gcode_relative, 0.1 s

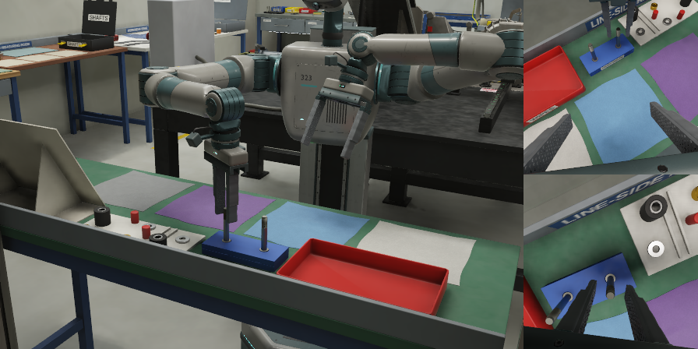R 683 -100 100, 0 0 -100, -64 -77 0, 47. L 483 87 226, 38 -24 -89, -53 -85 0, 128. Base. Camera 1837 370 645, -89 -30 -34, -32 95 1

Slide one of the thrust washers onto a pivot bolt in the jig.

T1 G91 G1 X0.3 Y-6.8 Z11.0
